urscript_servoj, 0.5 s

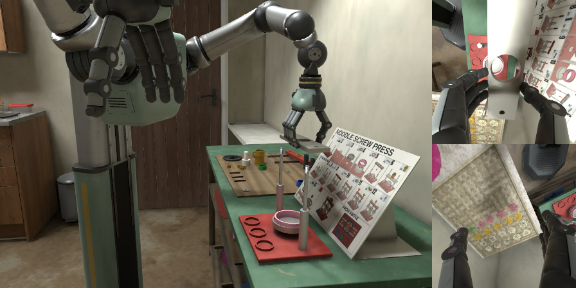R joints 5 139 -11 102 -73 47 12, 376 -547 440, 0 0 -100, 0 100 0, 126, tips 0 -75 145, 23 74 147, 0 74 147, -23 74 147. L joints 117 10 -114 89 -71 27 14, 547 30 275, -1 0 -100, 89 45 -1, 53, tips 0 36 144, 23 -34 147, 0 -34 147, -23 -34 146. Torso joints 745. Base. Camera 599 -893 469, -32 92 -22, 94 33 -1
servoj([0.0795, 2.4289, -0.1848, 1.7802, -1.2775, 0.8162, 0.2168]) # right
rq_move(0) # right
set_thumb([0.000, -0.075, 0.145]) # right
set_index([0.023, 0.074, 0.147]) # right
set_middle([0.000, 0.074, 0.147]) # right
set_ring([-0.023, 0.074, 0.147]) # right
servoj([2.0396, 0.1764, -1.9973, 1.5462, -1.2446, 0.4767, 0.2416]) # left
rq_move(148) # left
set_thumb([0.000, 0.036, 0.144]) # left
set_index([0.023, -0.034, 0.147]) # left
set_middle([0.000, -0.034, 0.147]) # left
set_ring([-0.023, -0.034, 0.146]) # left
set_torso([0.745])
set_base([0.000, 0.000, 0.0000])

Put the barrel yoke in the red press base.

servoj([0.0806, 2.4286, -0.1847, 1.7813, -1.2776, 0.8162, 0.2173]) # right
servoj([2.0333, 0.1270, -1.9902, 1.4970, -1.2479, 0.4889, 0.2487]) # left
rq_move(178) # left
set_thumb([0.000, 0.006, 0.135]) # left
set_index([0.023, -0.016, 0.142]) # left
set_middle([0.000, -0.017, 0.143]) # left
set_ring([-0.023, -0.017, 0.143]) # left
set_base([0.000, 0.000, -0.0002])
